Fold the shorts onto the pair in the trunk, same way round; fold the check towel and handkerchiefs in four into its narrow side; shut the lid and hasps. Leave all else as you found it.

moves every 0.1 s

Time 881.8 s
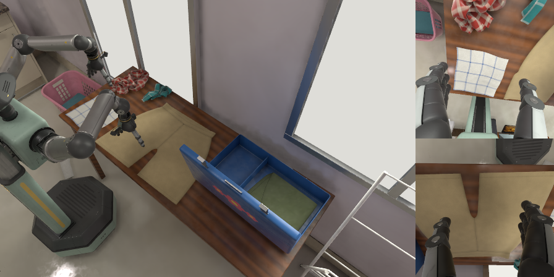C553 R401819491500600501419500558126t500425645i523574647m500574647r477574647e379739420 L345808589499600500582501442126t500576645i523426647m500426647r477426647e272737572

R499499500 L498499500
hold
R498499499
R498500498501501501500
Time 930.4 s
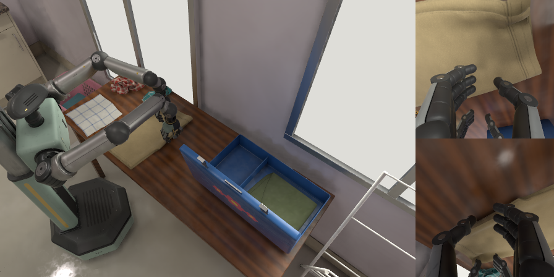C553 R451843512497600508407500463031t500475645i523524646m500524646r477524647e405756447 L438842547504600492593499537032t500526645i523476646m500476646r477476647e362759567

B515469538
L501501497 B520460549
B524453558
B526448564
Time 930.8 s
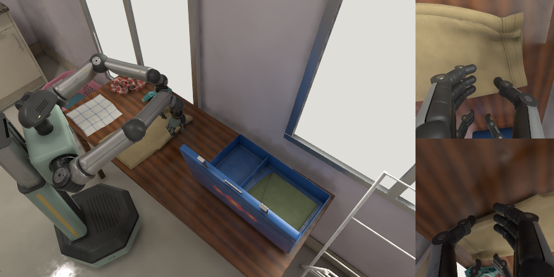C553 R459843523495600507414500449031t500475645i523524646m500524646r477524647e421756451 L440843555505600493586499552032t500526645i523476646m500476646r477476647e362759563

B529444569
B530443571
B529445569
B527448565
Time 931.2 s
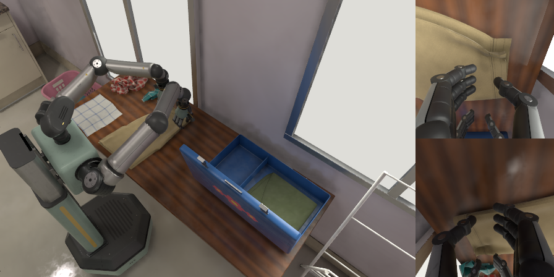C553 R466843539494600506427500432031t500475645i523524646m500524646r477524647e443756461 L441843566506600494573500569032t500526645i523476646m500476646r477476647e362759558

B524452559
B520459551
B516468540
B510479526
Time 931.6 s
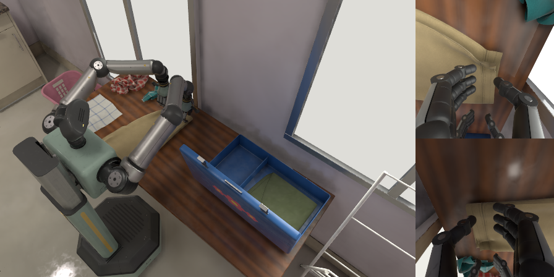C553 R468843550493600505437500423031t500475645i523524646m500524646r477524647e459755471 L440843573507600495563500578032t500526645i523476646m500476646r477476647e362759554

B505489513
hold
hold
hold
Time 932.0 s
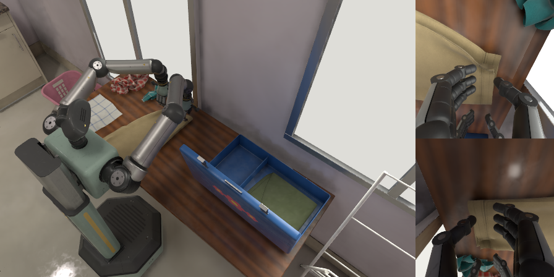C553 R468843552493600505438500421031t500475645i523524646m500524646r477524647e461755473 L439843574507600495561499579032t500526645i523476646m500476646r477476647e363759553

hold
hold
hold
hold
R499499499
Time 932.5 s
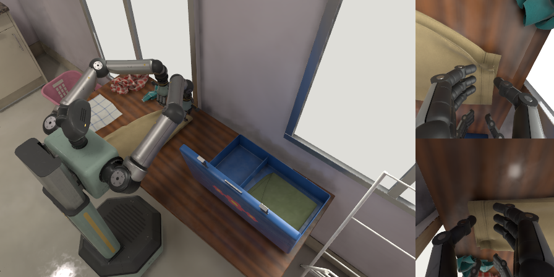C553 R468843552493600505438500421031t500475645i523524646m500524646r477524647e461756473 L439843574507600495561499579032t500526645i523476646m500476646r477476647e363759553

R501502500 L500502498
R502505501 L502506497500500501500
R503509503499499500500 L503511496
R504512503 L503513496500500501500
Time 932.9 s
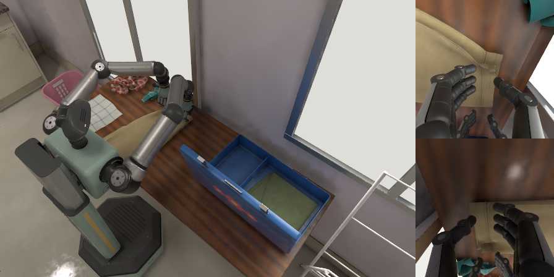C553 R469846553493600504439499421031t500475645i523524646m500524646r477524647e460757475 L440846573506600495561500579032t500526645i523476646m500476646r477476647e365760553

R501513502499500499500e497516511 L501514498499500501500
R499513500499500499500e498516510 L500515499
R498513500e499513507 L498514500
R498512500e499512507 L496513501
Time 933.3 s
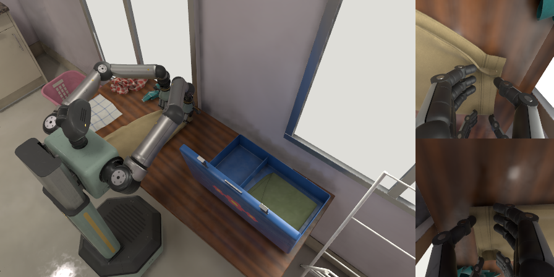C553 R470853554494600503439498421031t500475645i523524646m500524646r477524647e460763477 L440853574505600494561502579032t500526645i523476646m500476646r477476647e366764553

R497510500 L495511501
R497507500 L496507501
L497503501
R499501499
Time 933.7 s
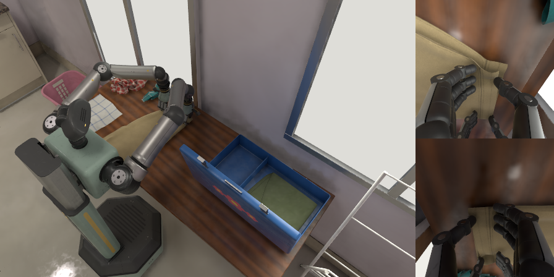C553 R469855554494600503439499421031t500475645i523524646m500524646r477524647e460765478 L439856574505600494561502579032t500526645i523476646m500476646r477476647e365766555

hold
hold
hold
R499500499 L500501498
R499502499 L500502498
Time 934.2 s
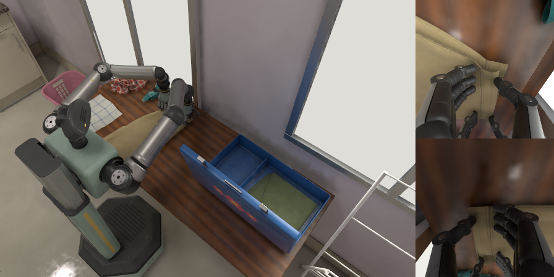C553 R469856554494600503439499421031t500475645i523524646m500524646r477524647e460765478 L439857574505600494561502579032t500526645i523476646m500476646r477476647e365766555

R499503499 L499502499
R499502499 L499502499
R499502499 L499503499
R499502499 L499503499
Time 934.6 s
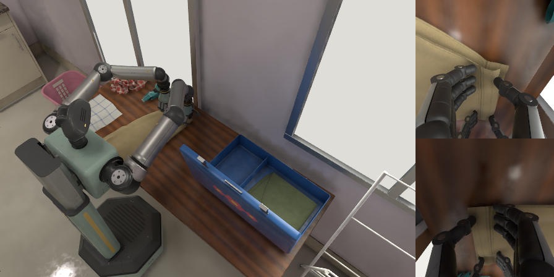C553 R469857554494600503439498421031t500475645i523524646m500524646r477524647e460766478 L439858574505600494561502579032t500526645i523476646m500476646r477476647e365767555

R499503499 L499502499
L500502499
L500503499
Rt500499500
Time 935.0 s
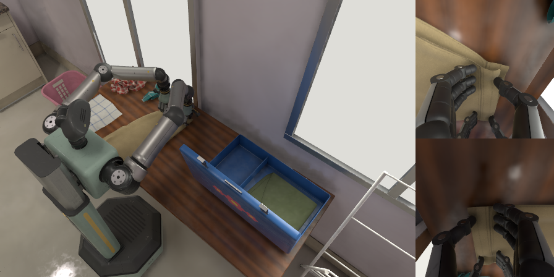C553 R469857554494600503439498421031t500475645i523524646m500524646r477524647e460766479 L439859574505600494561501579032t500526645i523476646m500476646r477476647e366768555

Li500499501
R499502499
Rm500501501
L499502499500500500500
hold
Rr500501500
Rt500501500i500499500m500499501r500499500 L500502499500500500500t500499500i500500501m500501500r500502500
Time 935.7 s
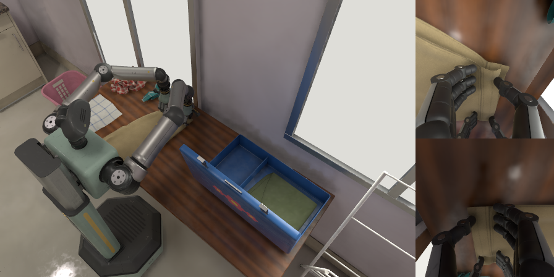C553 R469857554493600503439498421031t500475645i523524646m500524646r477524646e460766479 L439859574504600494561502579032t500526645i523477646m500476646r477476647e366768555

R500502499499500501500t500504500i500496500m500496500r500495500 L500502499501500502500t500495500i500504501m500504500r500506500
R500502499498499502500 L500502499501500503500
Rt500504500i500496500m500495500r500495500 L500502499501500502500i500505500m500504500r500506500
R499503500t500504500i500496500r500495500 Lt500495500i500505500m500504500r500506500
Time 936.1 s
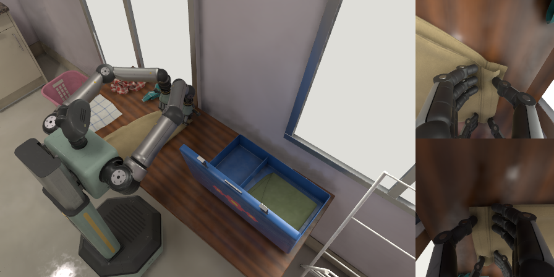C553 R469857554491600501440496420025t500478645i523520646m500521646r477519647e459767480 L439859574501600496561503579025t500522645i523479647m500480646r477482647e369768553

Rt500504500i500495500m500496500r500495500 Lt500495500i500506500m500504500r500506500
Rt500504500m500495500r500495500 Lm500505500r500506500
R500503499t500504500i500495500r500494500 Lt500495500i500506500m500505500r500506499
Rt500505500i500495500m500496500r500494500 L499503499t500495500i500506500m500505500r500507499
